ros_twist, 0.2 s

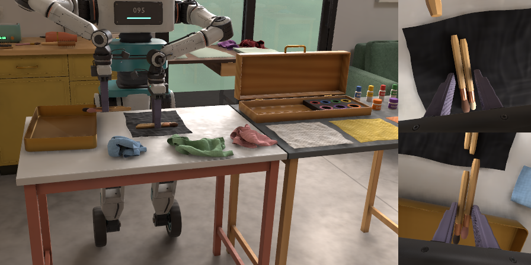R 422 -175 97, 0 0 -100, 100 -1 0, 29. L 418 23 20, 0 0 -100, -100 1 0, 39. Base. Camera 2111 -300 618, -90 27 -35, 27 96 3

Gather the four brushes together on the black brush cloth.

right_twist: {linear: {x: 0.000, y: 0.000, z: 0.000}, angular: {x: 0.00, y: 0.00, z: 0.00}}
right_gripper: {position: 0.026}
left_twist: {linear: {x: 0.003, y: 0.004, z: 0.040}, angular: {x: 0.00, y: 0.00, z: 0.00}}
left_gripper: {position: 0.039}
cmd_vel: {linear: {x: 0.000, y: 0.000}, angular: {z: 0.00}}
